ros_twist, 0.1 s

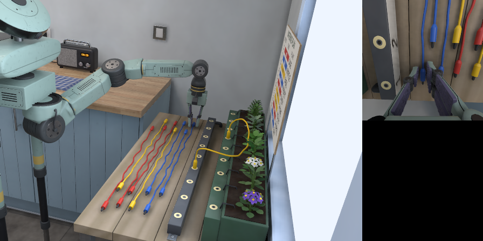R 745 341 24, 0 0 -100, -100 2 0, 18. Base. Camera 849 -1045 628, -11 91 -40, 98 16 10

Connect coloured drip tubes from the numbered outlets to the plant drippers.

twist: {linear: {x: -0.001, y: 0.001, z: -0.035}, angular: {x: 0.00, y: 0.00, z: 0.00}}
gripper: {position: 0.000}
cmd_vel: {linear: {x: 0.000, y: 0.000}, angular: {z: 0.00}}
